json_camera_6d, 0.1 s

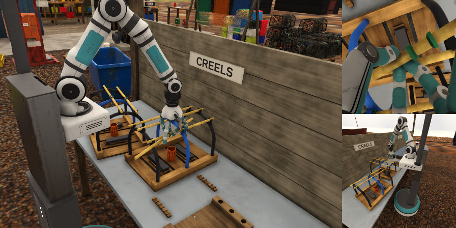R 1 91 1282, -3 90 44, -81 -28 52, 10, tips 0 -13 147, 90 -29 145, 7 11 146, -8 11 146, -89 -29 145. Base. Camera 967, 3 -89 -45
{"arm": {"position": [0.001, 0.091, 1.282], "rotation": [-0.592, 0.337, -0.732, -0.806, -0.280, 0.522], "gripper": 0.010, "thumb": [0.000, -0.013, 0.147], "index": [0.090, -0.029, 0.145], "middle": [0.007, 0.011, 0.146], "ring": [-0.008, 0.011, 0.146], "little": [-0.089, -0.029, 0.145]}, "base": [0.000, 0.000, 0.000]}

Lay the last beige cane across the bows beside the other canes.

{"arm": {"position": [-0.027, 0.069, 1.299], "rotation": [-0.545, 0.353, -0.761, -0.838, -0.261, 0.479], "gripper": 0.000, "thumb": [0.000, 0.007, 0.134], "index": [0.089, -0.029, 0.145], "middle": [0.001, -0.006, 0.136], "ring": [-0.002, -0.003, 0.138], "little": [-0.089, -0.029, 0.145]}, "base": [0.000, 0.000, 0.000]}
